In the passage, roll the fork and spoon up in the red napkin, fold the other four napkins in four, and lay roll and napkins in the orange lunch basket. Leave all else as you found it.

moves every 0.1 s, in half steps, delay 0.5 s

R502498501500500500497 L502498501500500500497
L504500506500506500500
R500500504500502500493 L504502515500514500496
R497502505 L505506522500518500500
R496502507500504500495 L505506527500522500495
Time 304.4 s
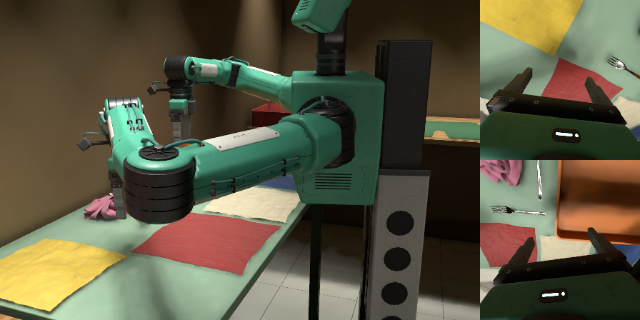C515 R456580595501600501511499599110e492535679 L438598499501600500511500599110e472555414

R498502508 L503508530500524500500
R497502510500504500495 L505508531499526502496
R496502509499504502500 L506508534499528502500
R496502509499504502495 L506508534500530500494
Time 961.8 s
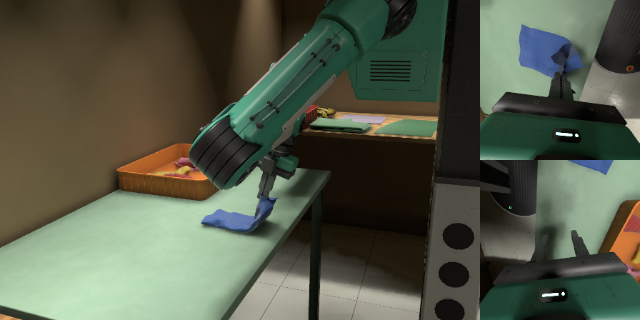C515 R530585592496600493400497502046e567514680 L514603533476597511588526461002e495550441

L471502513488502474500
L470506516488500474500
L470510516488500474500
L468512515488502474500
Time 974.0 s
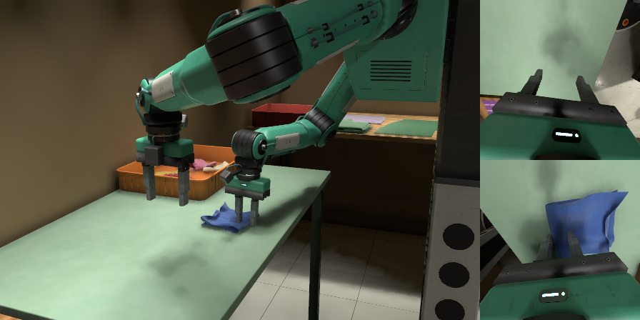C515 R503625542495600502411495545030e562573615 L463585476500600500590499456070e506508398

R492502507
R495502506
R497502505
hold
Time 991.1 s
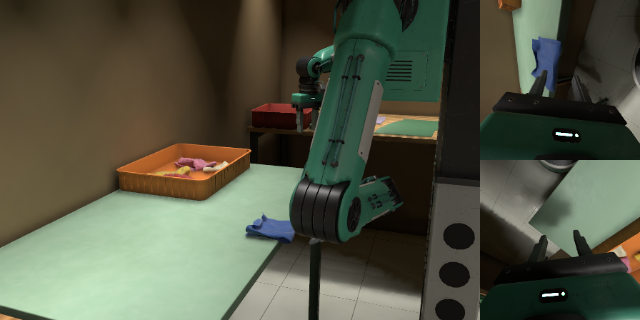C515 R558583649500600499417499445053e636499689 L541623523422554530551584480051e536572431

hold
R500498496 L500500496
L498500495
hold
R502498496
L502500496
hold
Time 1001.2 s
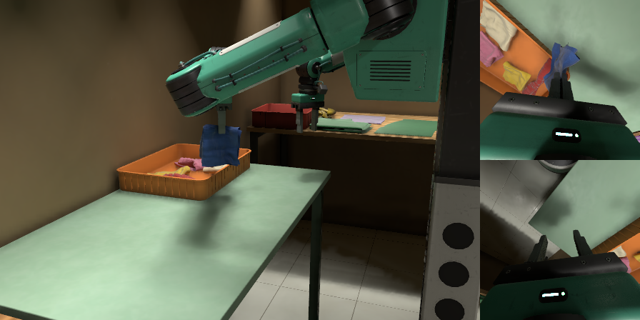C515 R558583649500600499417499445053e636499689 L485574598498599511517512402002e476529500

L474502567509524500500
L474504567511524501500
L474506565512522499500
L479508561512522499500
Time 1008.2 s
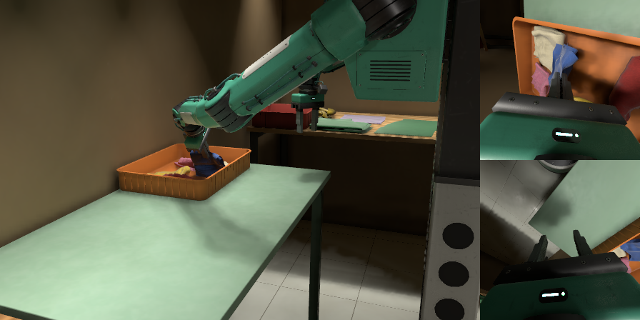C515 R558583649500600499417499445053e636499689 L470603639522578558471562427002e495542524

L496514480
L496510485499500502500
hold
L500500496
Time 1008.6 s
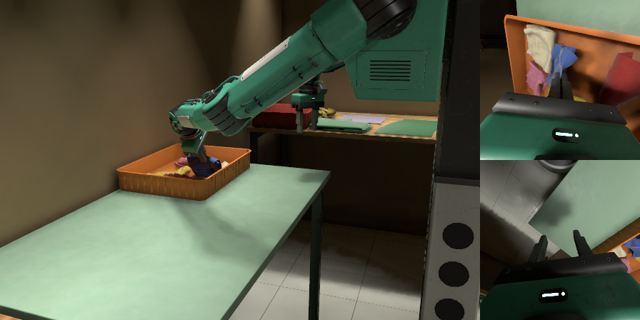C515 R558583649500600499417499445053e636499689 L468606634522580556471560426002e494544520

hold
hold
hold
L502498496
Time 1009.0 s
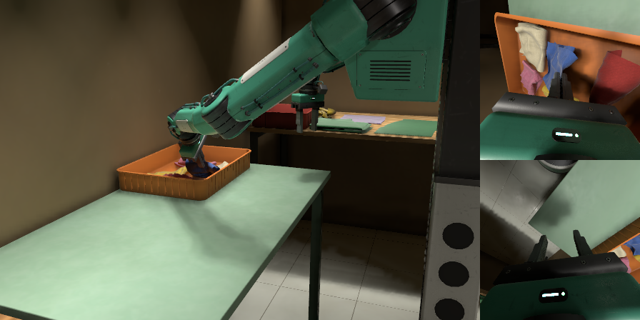C515 R558583649500600499417499445053e636499689 L467609631521581555471559425002e494545518

L499502493497500501500
L498506490
L498506490
L498508490498500499500
L498508490497502501500
L500506491
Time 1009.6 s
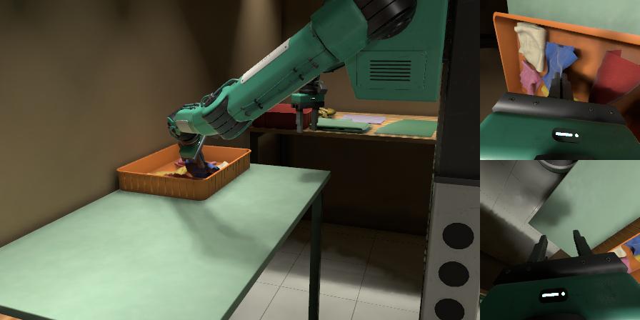C515 R558583649500600499417499445053e636499689 L467609631521581555471559425002e494545518

L500506491499500502500
L500508491
L500508491498500499500
L500508491
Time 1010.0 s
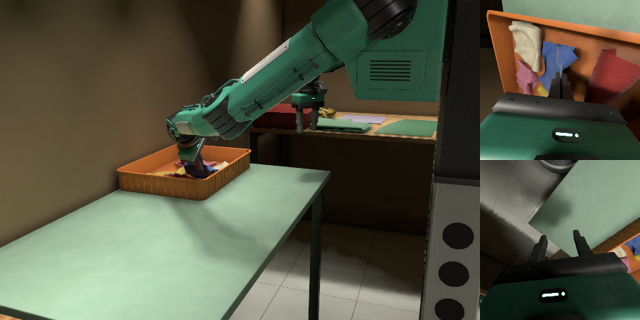C515 R558583649500600499417499445053e636499689 L466611629521582553471557424002e494545518

L499506493497500501500
L499508493
L499508493
L501508494
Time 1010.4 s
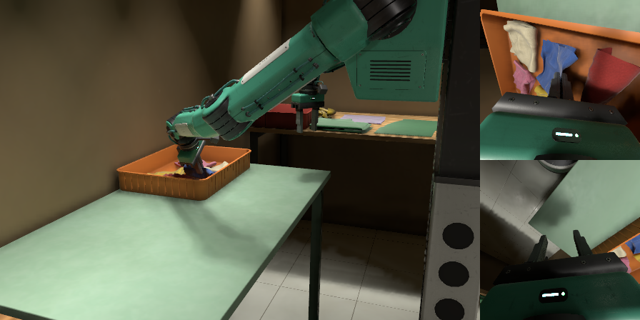C515 R558583649500600499417499445053e636499689 L466614628521583552470556423002e494546518

L501508494
L501508494499500502500
L501508494
L501508494
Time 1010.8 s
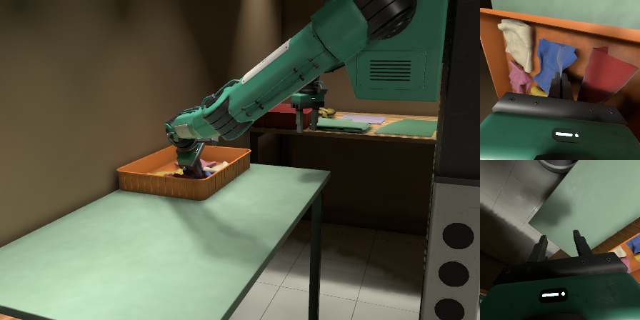C515 R558583649500600499417499445053e636499689 L465616627521583551470555422002e495546518

L499508493
L500502496500500500500
L502498496
hold
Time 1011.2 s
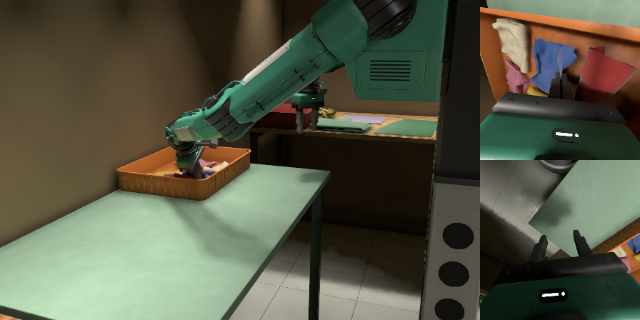C515 R558583649500600499417499445053e636499689 L465618626520584551469555422002e495547519

hold
hold
L503496499500500500510
L504494502500500500511
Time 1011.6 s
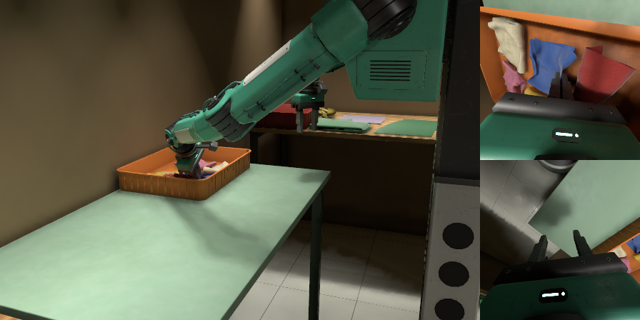C515 R558583649500600499417499445053e636499689 L465620626520584550469554422002e496547519

L503494504
L503494504500500500504
L504494502
L503494499
L500492491
L496490485
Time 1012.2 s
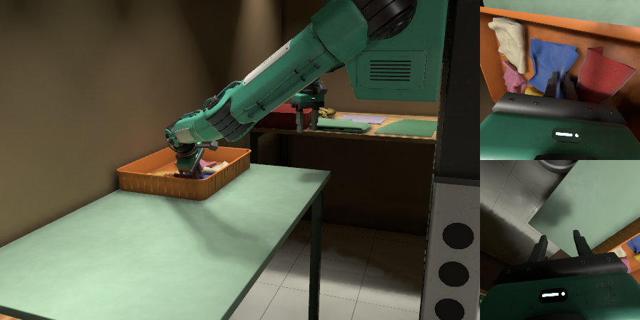C515 R558583649500600499417499445053e636499689 L465620626520584550469554422013e496547519

L495490478
L495486475
L495480479
L496472485e484490483
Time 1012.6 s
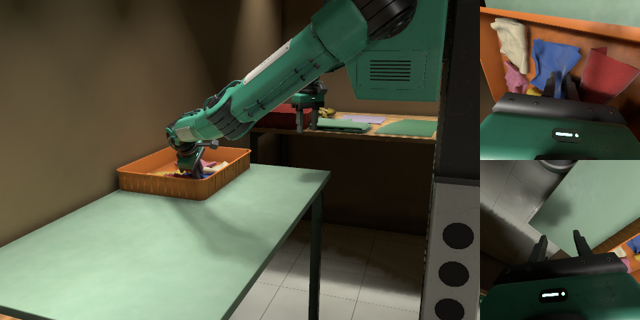C515 R558583649500600499417499445053e636499689 L465619627520584550469554422017e496546520

L497462487
L498456490
L497454487
L498454486500500500505
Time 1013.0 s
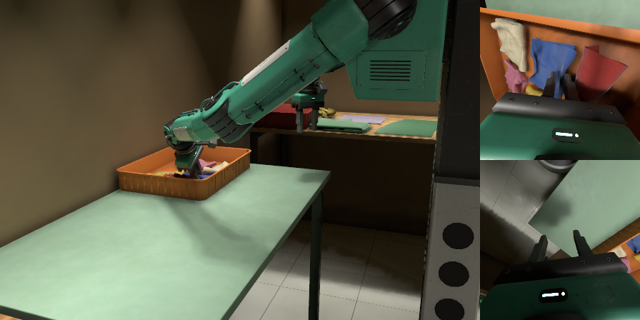C515 R558583649500600499417499445053e636499689 L464617623520584550469554422017e494547515

L498454481497500501500
L499454479495500502507
L500456478492500503500
L502460479492500503500
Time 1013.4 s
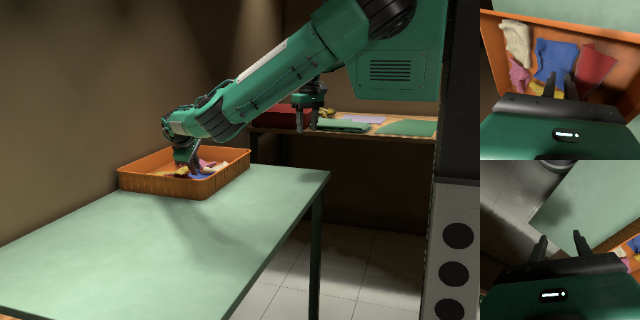C515 R558583649500600499417499445053e636499689 L463610621520584550469554422017e490545510

L501466480494500504500
L499472484495500502500
L501482489497500501500
L503494495
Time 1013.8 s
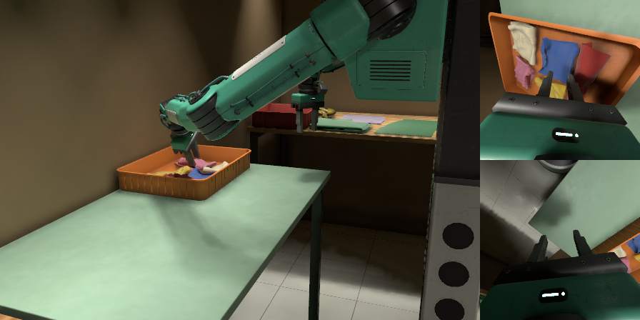C515 R558583649500600499417499445053e636499689 L462600618519585549469552421029e486543505

hold
hold
hold
hold
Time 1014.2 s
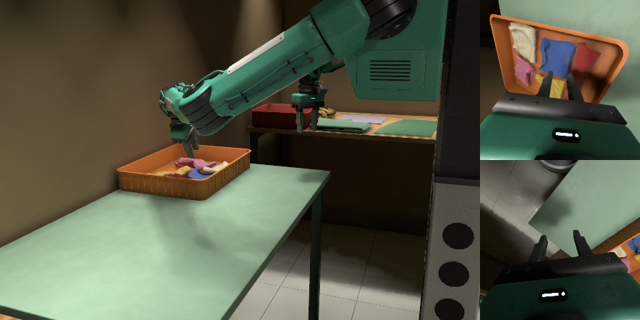C515 R558583649500600499417499445053e636499689 L462593614517588544468547418029e483540502

hold
L501498498
hold
L501498498
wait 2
L502488470495496502505
L503476439492494503511e479488447
L503468417489492504500
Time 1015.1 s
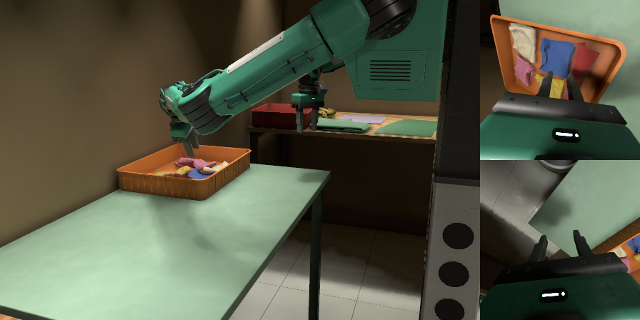C515 R558583649500600499417499445053e636499689 L462593614517588544468547418029e483539502

L503464408487490503506
L505464404487488503500
L506466402487488505505
L505474400487490505500
L504482402487492503504
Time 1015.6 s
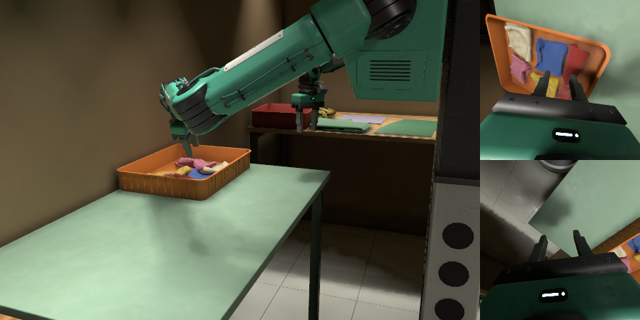C515 R558583649500600499417499445053e636499689 L462590606514590541470543415040e480538496

L503488399488492501500
L501490398488490501505
L502492392487490500500
L503492390487492500504
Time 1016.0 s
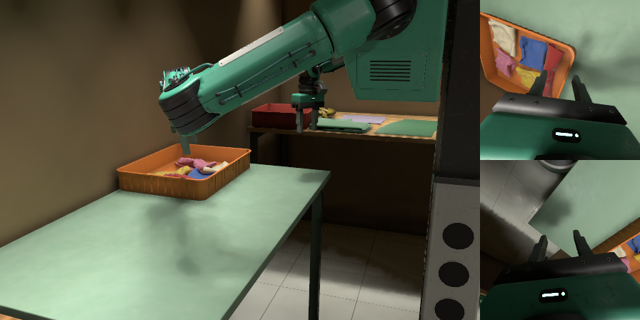C515 R558583649500600499417499445053e636499689 L463583585508594533476534409051e476535478

L502492387487492500500
L500494386487492500504
L500496386488492501500
L502496387488494501504
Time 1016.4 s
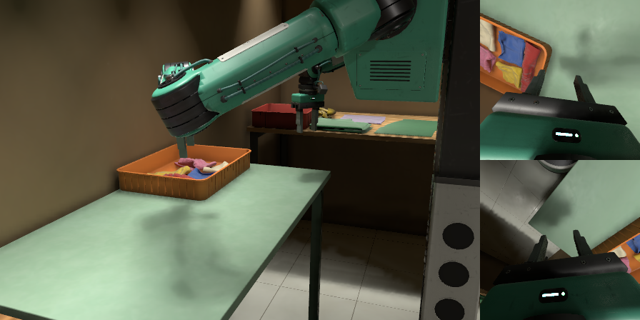C515 R558583649500600499417499445053e636499689 L463581567505596526481527405060e476532461

L501496389488494501500
L501494394489492499500
L502496401489494499500
L500496409490494502507e529466441
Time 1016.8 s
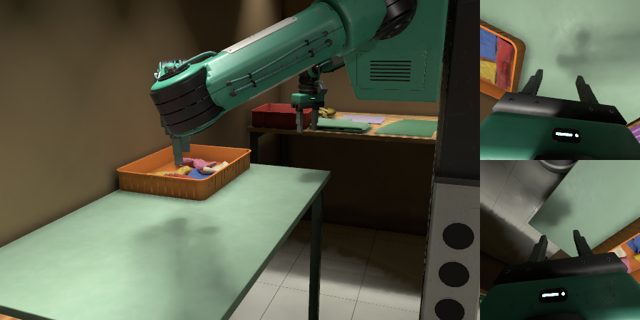C515 R558583649500600499417499445053e636499689 L463579540502599516488516402068e479528443

L500496418490494502500
L501496425491496500500
L503498439494496499500
L502498452496496500500
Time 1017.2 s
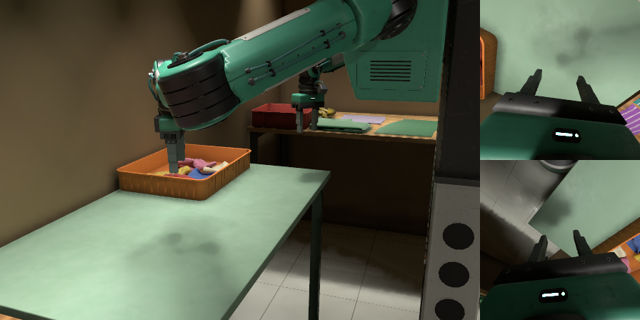C515 R558583649500600499417499445053e636499689 L463578520501600509493509401072e486522425

L501498471497498501500
hold
hold
hold
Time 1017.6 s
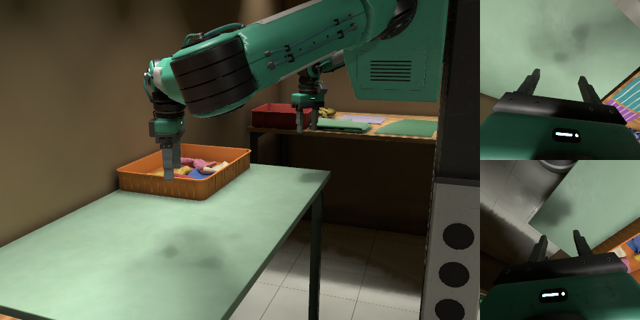C515 R558583649500600499417499445053e636499689 L463578502500600502496502400079e492516413

hold
hold
hold
hold
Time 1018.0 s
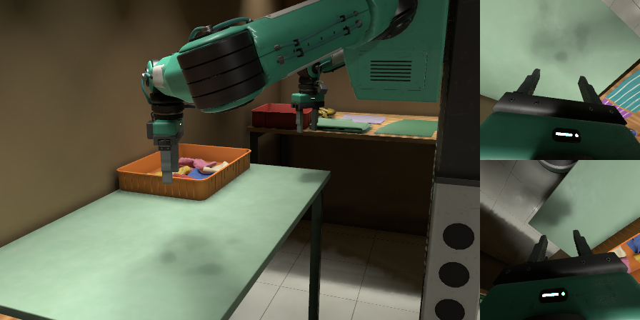C515 R558583649500600499417499445053e636499689 L463578495500600500498500400079e496513409

B504499500
B515495500
L499500502 B528491501
B537488501
B537489501
B529491500
B514496500
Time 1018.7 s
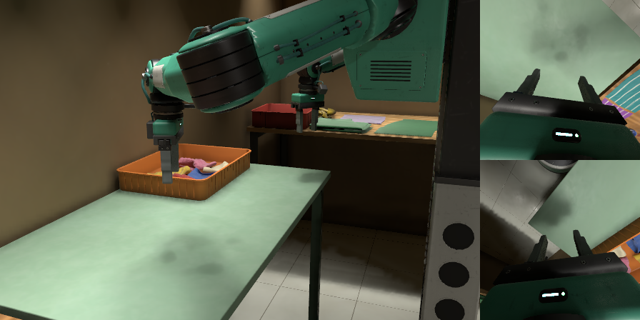C515 R558583649499600500417499445053e636499689 L463578495500600500498500400079e495514409

hold
hold
hold
hold
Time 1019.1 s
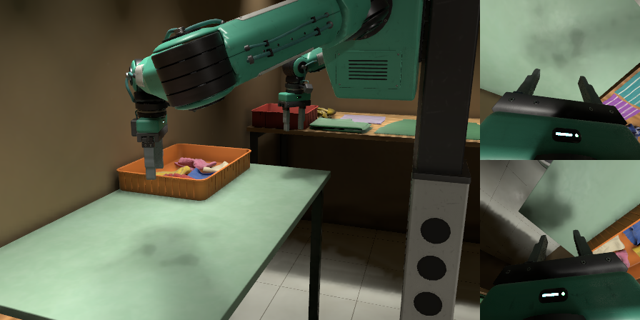C515 R547583657500600500417499445053e624499699 L452578503500600500498500400079e484514418

hold
hold
hold
hold
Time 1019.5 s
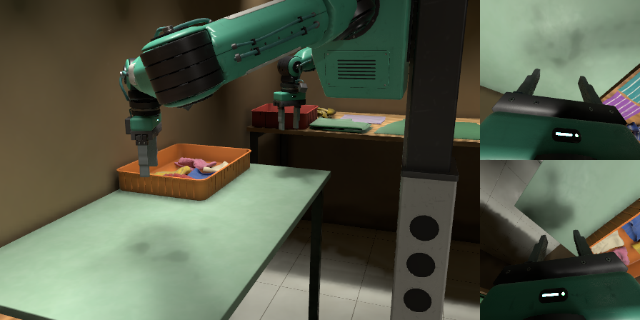C515 R544583660499600500417499445053e622498701 L449577506500600500498500400079e481513420

hold
R477502506500510500500
R453504515500518500507
R437506520500524500500
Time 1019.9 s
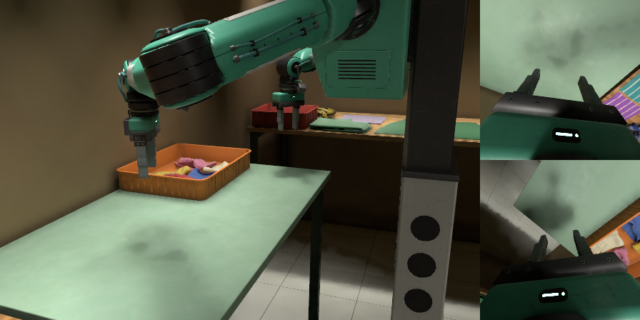C515 R542584661500600499417499445053e621499701 L448578507500600500498500400079e481514421

R431506522500528500510
R427506522500530500500
R422506522500532500500
R420506523500532500500
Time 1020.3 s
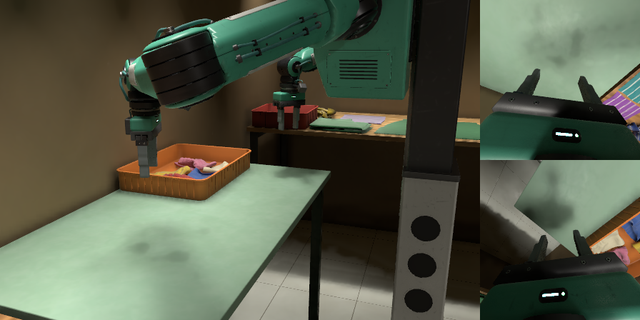C515 R541583661500600500415499447053e620500701 L448578506500600500498500400079e481514420

R421508524502532501505
R424508523502532501500
R427508522500530500500
R429508521500530500500
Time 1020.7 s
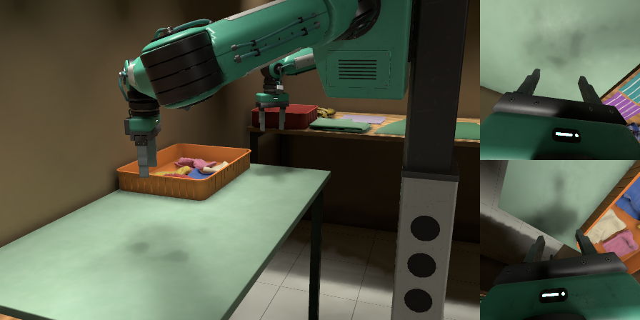C515 R526585666500600499406500465065e610511701 L448578507500600500498500400079e481514420

R431508522502532501500
R431508522502532501500e436522484
R432510520500532500506
R432510520500532500500
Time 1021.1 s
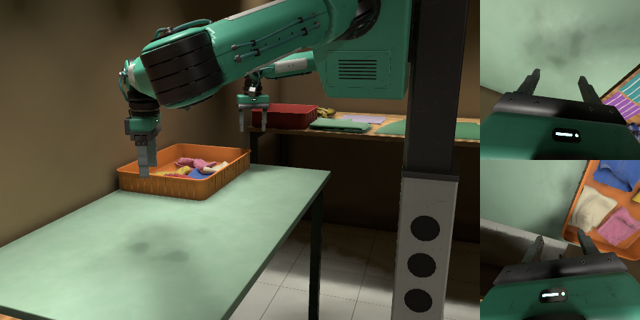C515 R509587671500600500401500488070e597521699 L448578506500600500498500400079e481514420

R434512521502530501500
R436514522502528501500
R438514521502528501500
R441518520502526501500
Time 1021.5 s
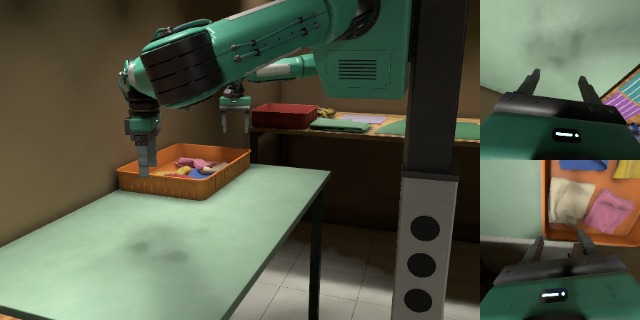C515 R493589676500600500401500512070e584527696 L448578506500600500498500400079e481514420

R446522520501522503500
R448538519499520502500
R451554518500518500500
R456562516502514501500
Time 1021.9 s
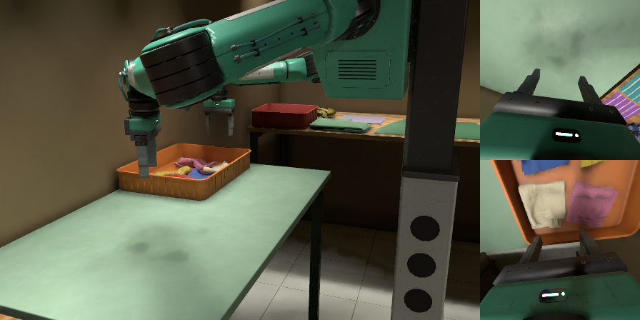C515 R480592681501600500405501532076e570531691 L448578506500600500498500400079e481514420

R465560512502512501500
R483536507
R496510503
hold
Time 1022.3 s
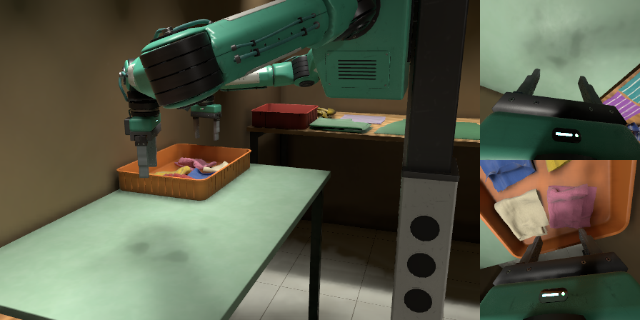C515 R466598686500600499414501550076e558534685 L448578506500600500498500400079e481514420

hold
hold
hold
hold
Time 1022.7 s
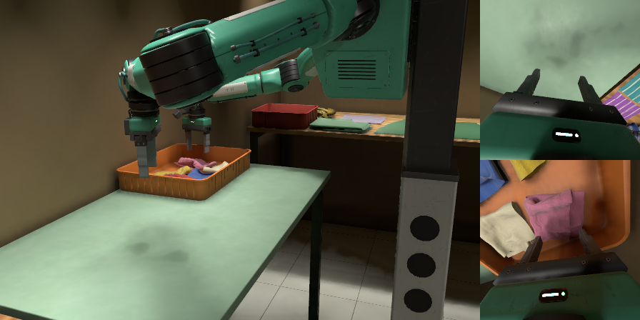C515 R458610689501600500418501558076e549538678 L448578506500600500498500400079e481513420

hold
R504498502
hold
hold
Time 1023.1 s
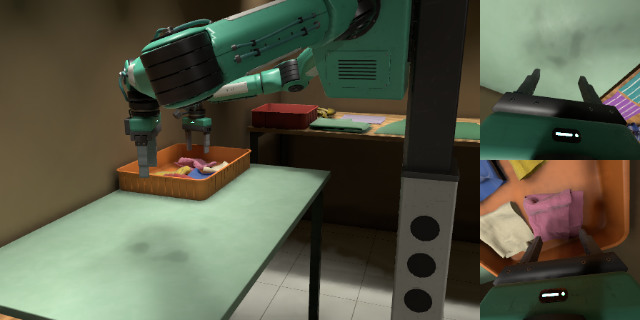C515 R458610689500600500418500558076e549538678 L448578506500600500498500400079e481513420

hold
R497508501500502500500
R494518504500504500496
R493526505500504500500
R493526505499504502500
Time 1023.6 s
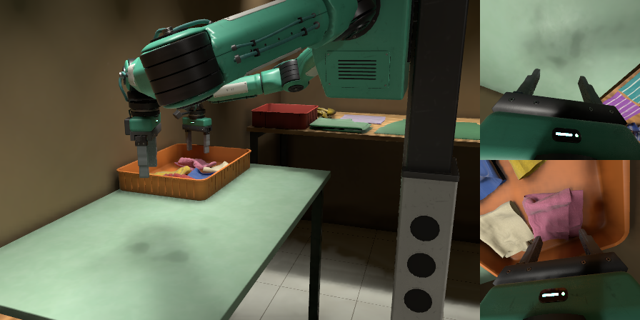C515 R458610689500600500418500558076e549537678 L448578506500600500498500400079e481514420

R496528503
R499528502502502501500
R501528498
R503524499
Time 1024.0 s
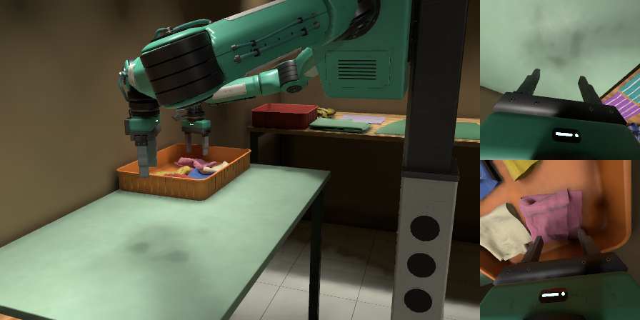C515 R457612689501600500419501559072e547538677 L448578506500600500498500400079e481514420

R504514500
R503504499
hold
hold
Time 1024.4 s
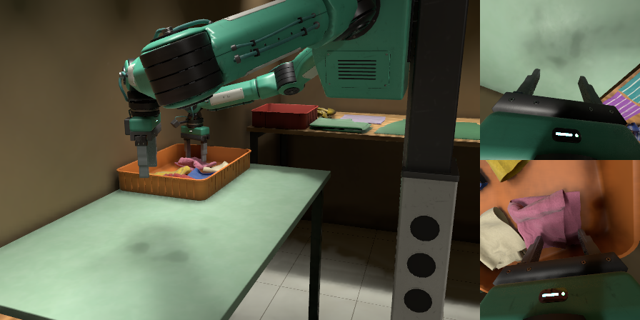C515 R456619691500600500420500561072e544540674 L448578506500600500498500400079e481513420

hold
hold
R503500499
hold
R503500499
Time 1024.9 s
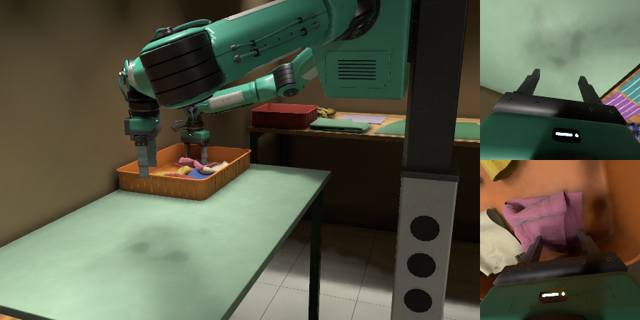C515 R456622690500600500420500561072e543541672 L448578506500600500498500400079e481513420

R503500499
R502502501500500500496
R499502502
R496500503500500500496
R496500504500500500496
R497500505499500502496
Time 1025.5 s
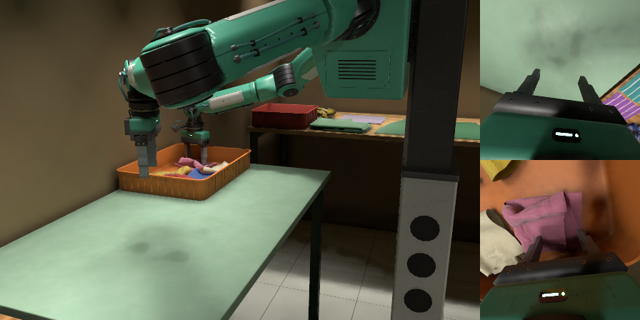C515 R456623690500600500420500561072e543541672 L448578506500600500498500400079e481513420

R496500504499500502496
R496500507500500500496
R497500505500500500496
R499500502500500500496
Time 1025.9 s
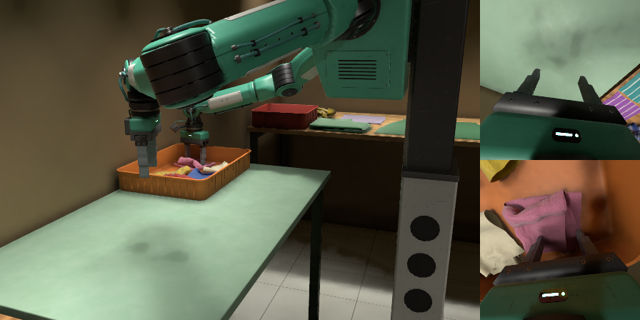C515 R455623691500600500420500561067e542541671 L448578506500600500498500400079e481513420

R502500501500500500496
R503500499500500500496
R503498499500500500496
R503500499500500500496
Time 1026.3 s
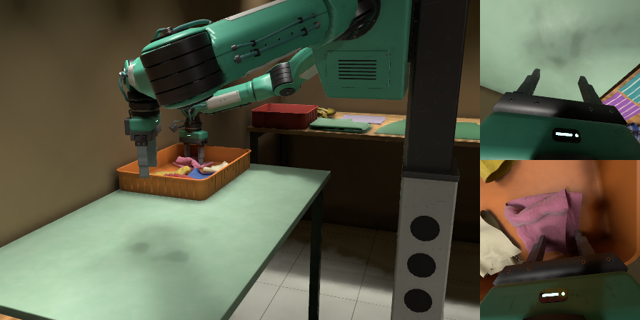C515 R453623692500600500420500561056e540540670 L448578506500600500498500400079e481514420

hold
hold
hold
R504498500
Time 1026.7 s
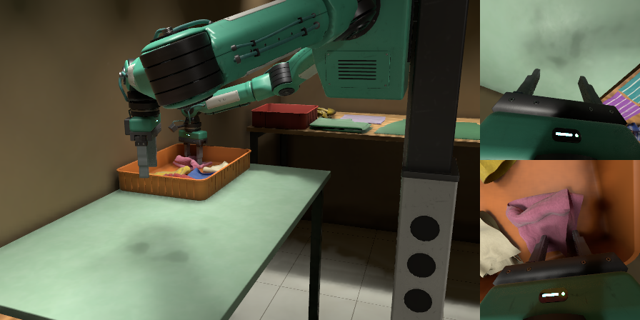C515 R453623692500600500420500561048e539540670 L448578506500600500498500400079e481514420

R504488500
R504478502
R502468501
R503462499
R503462499
R501464498
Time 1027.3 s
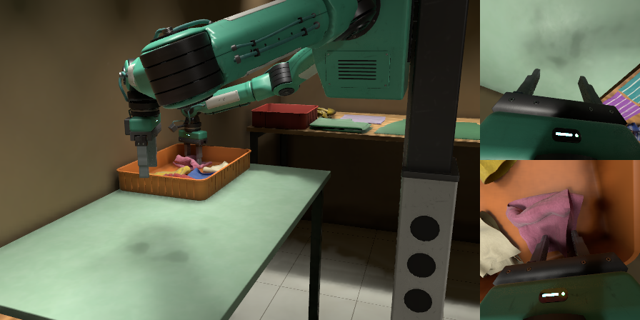C515 R453623692500600500420500561047e539540670 L448578506500600500498500400079e481514420

R502470501
R502476501
R503486499
hold
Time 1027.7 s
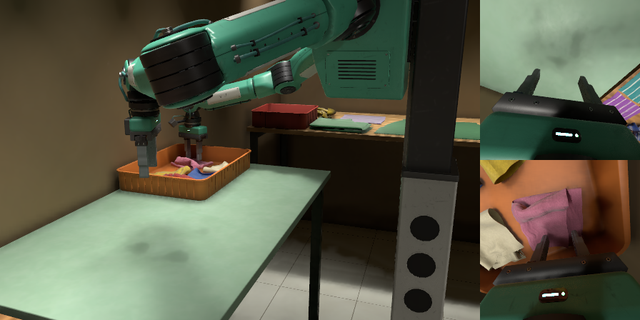C515 R453617692500600500420500561047e542538673 L448578506500600500498500400079e481513420

hold
hold
R497504505500500500496
R493512510499500497500
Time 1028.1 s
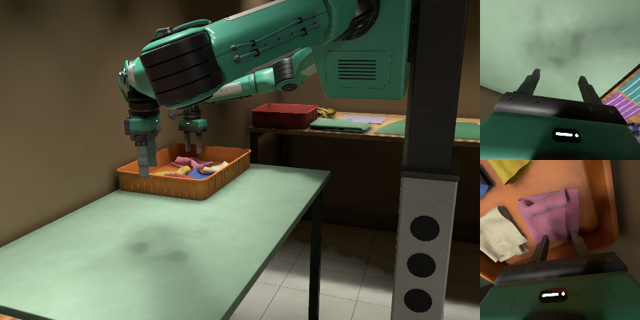C515 R453612692500600500420500561047e543536675 L448578506500600500498500400079e481513420

R490516511499500497496
R490518511499500497500
R492518512499500497496
R493518510
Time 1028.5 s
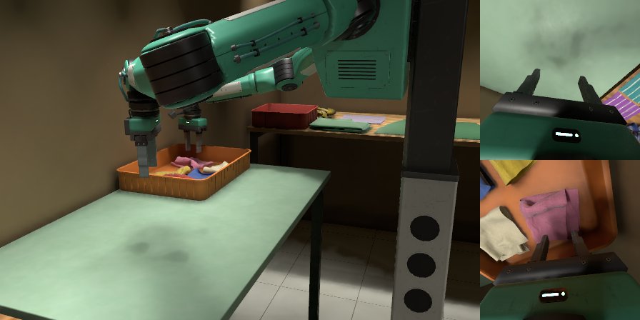C515 R453611692500600500420500561047e543536675 L448578506500600500498500400079e481513420

R497522505500500500496
R499524502
R499522502500500500496
R501518503
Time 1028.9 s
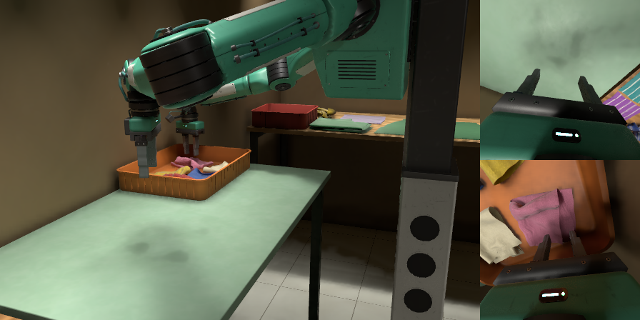C515 R450615695502600499420503561035e537535671 L448578506500600500498500400079e481514420

R503510499
R505502498502500501497
hold
hold
